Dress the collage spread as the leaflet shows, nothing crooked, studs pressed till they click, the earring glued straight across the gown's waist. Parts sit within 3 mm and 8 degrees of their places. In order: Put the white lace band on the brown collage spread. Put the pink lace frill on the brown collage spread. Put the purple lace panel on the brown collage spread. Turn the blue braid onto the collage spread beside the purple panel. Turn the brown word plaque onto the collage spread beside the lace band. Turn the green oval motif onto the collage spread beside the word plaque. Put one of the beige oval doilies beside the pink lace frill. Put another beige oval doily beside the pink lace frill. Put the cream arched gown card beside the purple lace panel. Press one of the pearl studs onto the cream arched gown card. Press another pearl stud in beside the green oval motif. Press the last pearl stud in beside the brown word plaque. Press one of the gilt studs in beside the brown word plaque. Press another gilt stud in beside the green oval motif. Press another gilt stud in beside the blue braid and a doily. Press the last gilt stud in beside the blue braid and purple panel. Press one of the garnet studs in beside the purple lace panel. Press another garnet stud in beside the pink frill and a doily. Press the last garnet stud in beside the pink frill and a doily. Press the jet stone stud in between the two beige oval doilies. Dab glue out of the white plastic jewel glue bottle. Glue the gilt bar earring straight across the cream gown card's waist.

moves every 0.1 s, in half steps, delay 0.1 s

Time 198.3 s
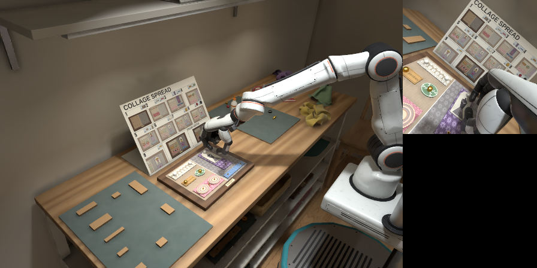C533 R522683502499600500417500556005t525548655i525586657m509562605r486557594l469556584e644574475

R558498592500494500500
R558500592503494499500
R559498595503494499500
R557498594500494500500
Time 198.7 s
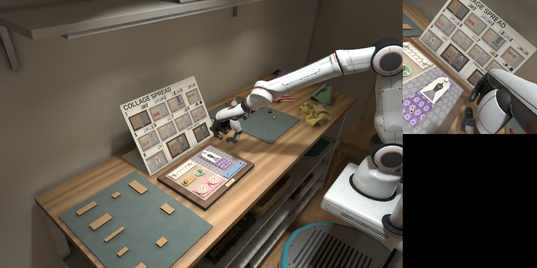C533 R533683522499600500415499552005t525548655i525586657m509562605r486557594l470556584e652572480

R559498595500494500500
R559500595501494498500
R557498594501494498500
R557500591500494500500
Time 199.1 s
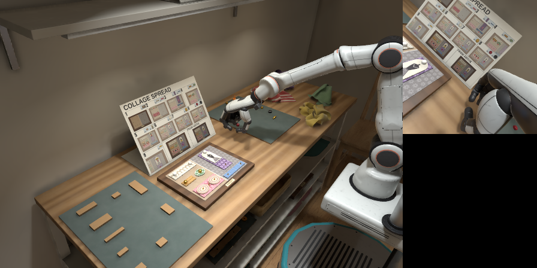C533 R546683543499600500412500548005t525548655i525586657m509562605r486557594l470556584e655571485

R560500594500494500500
R560500594503494499500
R557498594503494499500
R558500592501494498500
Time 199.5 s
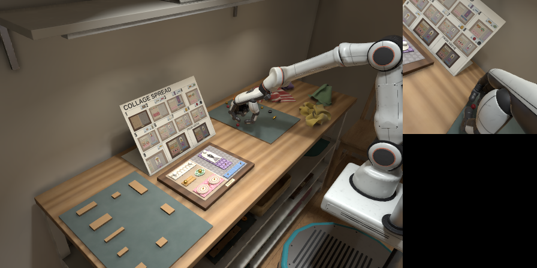C533 R556683561499600499410500544005t525548655i525586657m509562605r486557594l470556584e657572491

R557500594501494498500
R558500592502494501500
R557500591500494500500
R557500591501494498500
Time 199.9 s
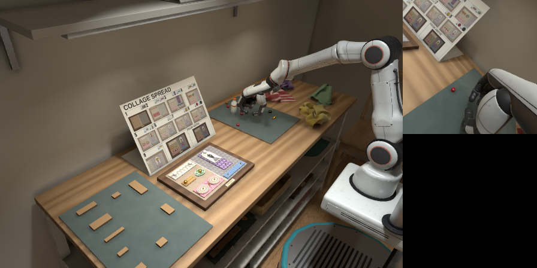C533 R570684584499600500408499539005t525548655i525586657m509562605r486557594l470556584e657575501

R557500591501496498500
R558500592502496501500
R556500589502494501500
R552500584500494500500
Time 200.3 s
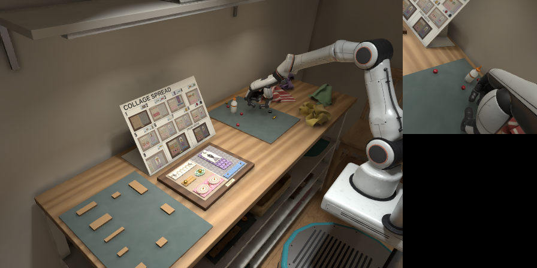C533 R580684602500600499406500535005t525548655i525586657m509562605r486557594l470556584e657581513

R544502571501496498500
R533508551503498499500
R519508530
hold
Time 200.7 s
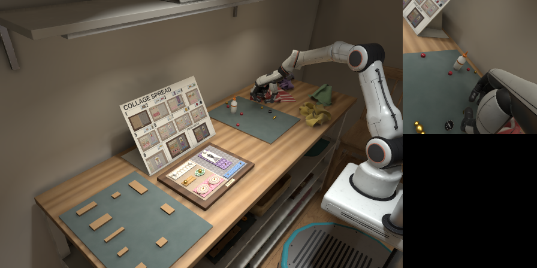C533 R591685620499600500405500531005t525548655i525586657m509562605r486557594l470556584e659587524

R500498500500500500500
hold
hold
hold
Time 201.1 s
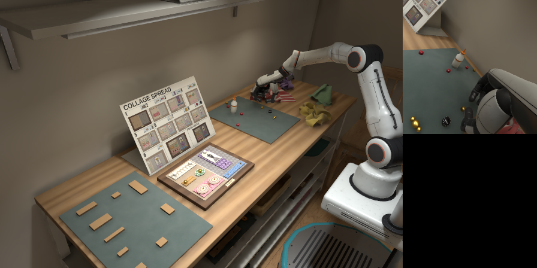C533 R592686622499600500405499531005t525548655i525586657m509562605r486557594l470556584e659588525

hold
hold
R499498497
R498498496
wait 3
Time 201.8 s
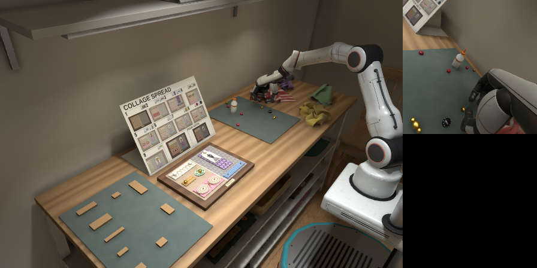C533 R592686622499600500405500531005t525548655i525586657m509562605r486557594l470556584e659588525

R503514499
R502530501
R500534500
R501528498
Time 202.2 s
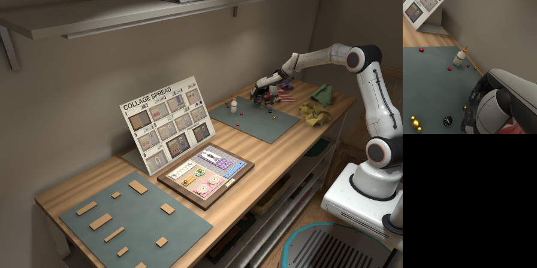C533 R592689622499600500405500531005t525548655i525586657m509562605r486557594l470556584e658589526

R501520498
R501514498
R501506498
R501502498
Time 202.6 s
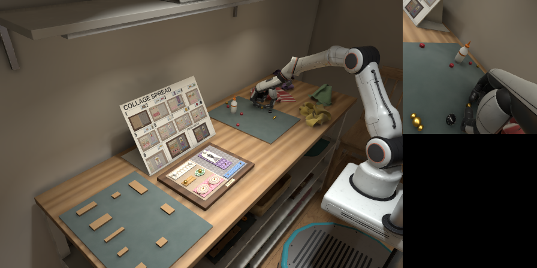C533 R592694622499600500405500531005t525548655i525586657m509562605r486557594l470556584e658591527

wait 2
Rt500503500i500497500
Rt500505500i501495500
Ri501495500
Rt500504500i501494500
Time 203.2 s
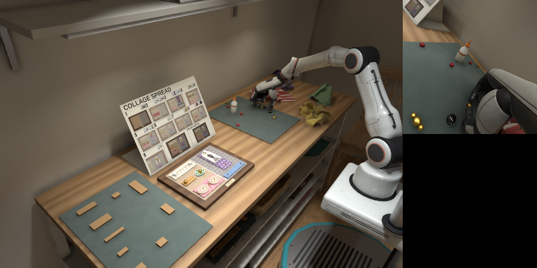C533 R592695622499600500405499531002t525550655i526584657m509562605r486557594l470556584e658591528

Rt500499500i500498500
Rt500501498i500497498m500500499r500500499l501500499
Rt501505497i501494496m500500496r500500496l501500496
Rt501508496i501492495m500500495
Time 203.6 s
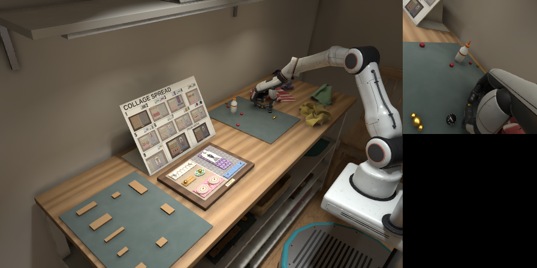C533 R592695622499600500405499531000t524551655i526581658m509562605r486557594l470556584e658591528

Ri501493496m500500495r500500496l501501496
Rt501509496i501492496m500500496r500500496l501501496
Rm500500496r500500496
Rm500500496r500501496l500501497
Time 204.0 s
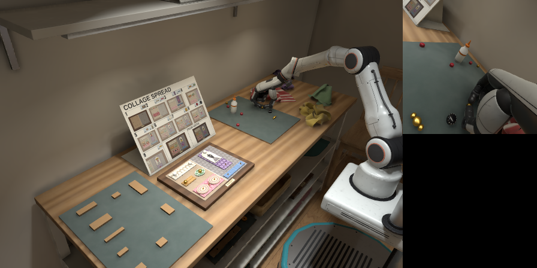C533 R592695622499600500405499531000t524552654i526580656m509562599r486557589l470557579e658591528

Rm500500496r500501496l500501497
R501494498m500500496r500501496l500501497
R499476494m500500496r500501496l500501497
R496456488m500501496l500501497
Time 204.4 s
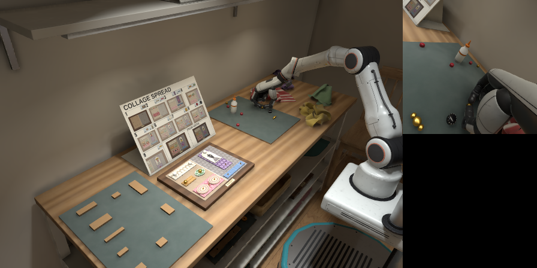C533 R592694622499600500405500531000t524552654i526580656m509562594r486558584l470558575e658591527

R487448462m500501497r499501497l500501498
R476456435501502498500
R466472414501504498500m500501499r499502499
R463488405
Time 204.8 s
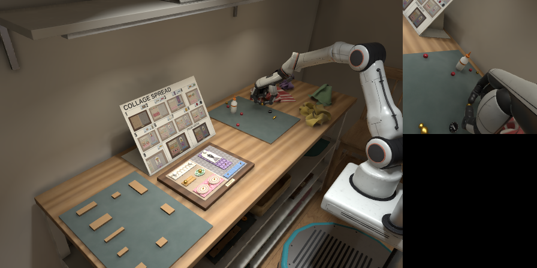C533 R589685615499600500405499532000t524552654i526580656m509563590r486559580l469559572e659584520

R462498402498502499500
R462498402498504499500
R462498399499504502500
R464498400499504502500
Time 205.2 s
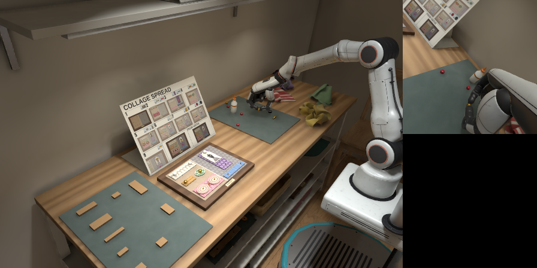C533 R581684594500600500406500535000t524552654i526580656m509564589r485560580l469559572e659576505

R463498400
R462498402498502499500
R462498402498504499500
R462498399
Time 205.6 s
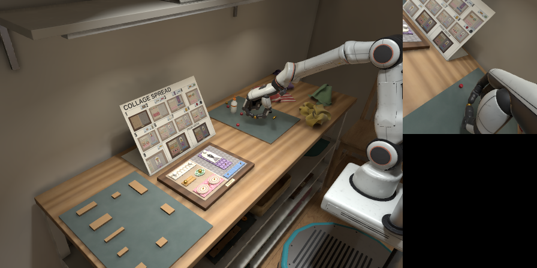C533 R573684575499600501407499537000t524552654i526580656m509564589r485560580l469559572e661572493

R462498402500502500500
R462498402499504502500
R462498402
R462498402497504501500
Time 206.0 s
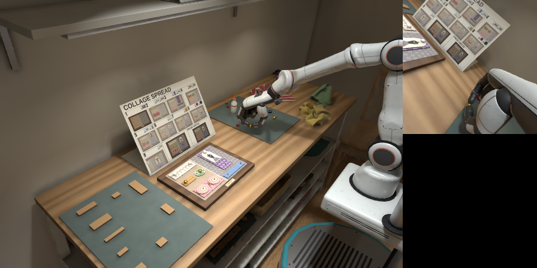C533 R564684551500600501408500540000t524552654i526580656m509564589r485560580l469559572e664569483

R462498399
R462498402500504500500
R462498402
R462498402497504501500
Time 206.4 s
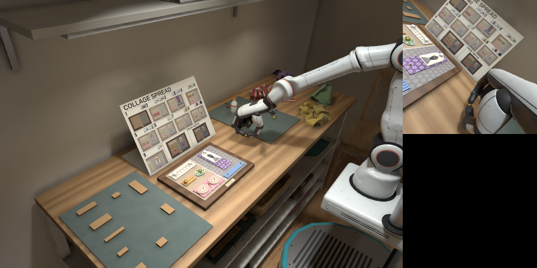C533 R555684529500600501410500543000t524552654i526580656m509564589r485560580l469559572e666568477

R463498400497504501500
R462498402499504502500
R462500402499504502500
R462500402497504501500
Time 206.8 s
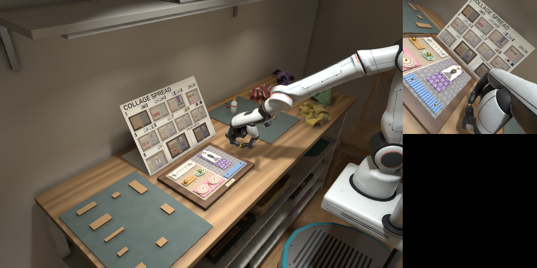C533 R547684508500600501411500545000t524552654i526580656m509564589r485560580l469559572e665568474

R462500402497504501500
R464500403
R465500406497502501500
R469502417497504501500
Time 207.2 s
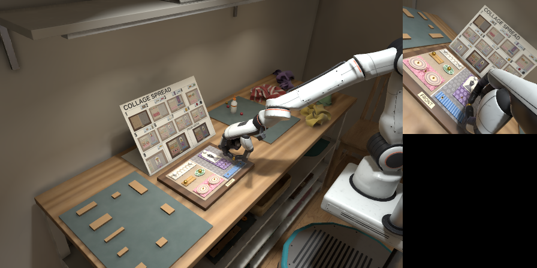C533 R539684486500600501412500548000t524552654i526580656m509564589r485560580l469559572e660569471

R478508439
R487514462
R494510484
hold
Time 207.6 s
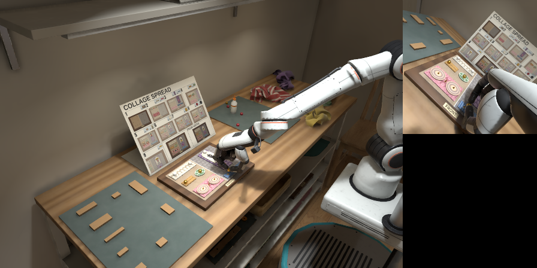C533 R533686472500600500413500550000t524552654i526580656m509564589r485560580l469559572e654571468

hold
hold
R503500499
hold
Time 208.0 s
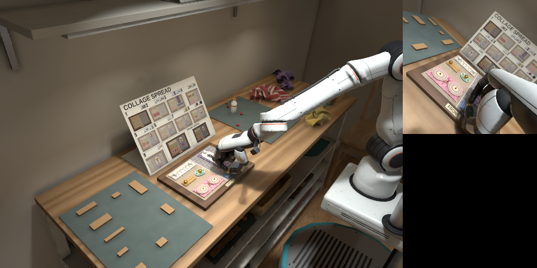C533 R533687472500600500413500550000t524552654i526580656m509564589r485560580l469559572e653571468

R502500501
R502502501
R502506501
R502506501
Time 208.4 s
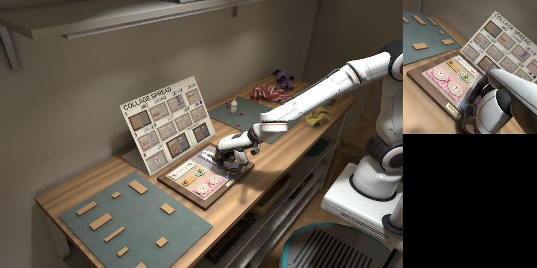C533 R533687472500600500413500550000t524552654i526580656m509564589r485560580l469559572e653571468

R502506501502502501500
R502504501
R503504499500500500500
hold
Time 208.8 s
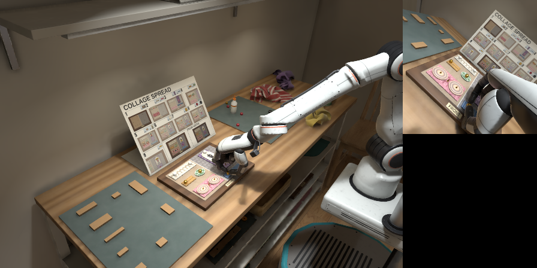C533 R533688472499600500414499550000t524552654i526580656m509564589r485560580l469559572e652571468

hold
R503500499
R503496499
R503492499
